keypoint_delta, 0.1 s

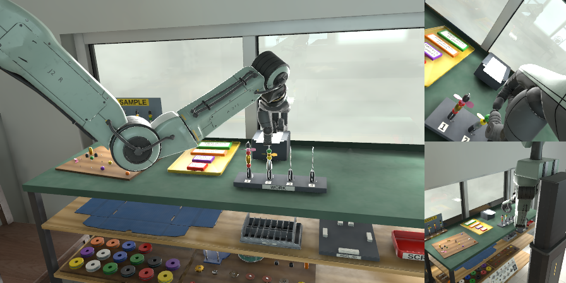R 141 339 947, 1 100 5, 27 -5 96, 0, tips 22 43 129, 24 68 131, 8 52 82, -14 49 72. Base. Camera 466, -2 32 95, 100 6 0

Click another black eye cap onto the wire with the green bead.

R500505500500500500500500500t500503499i500497499m500500500r500500500 B500500500
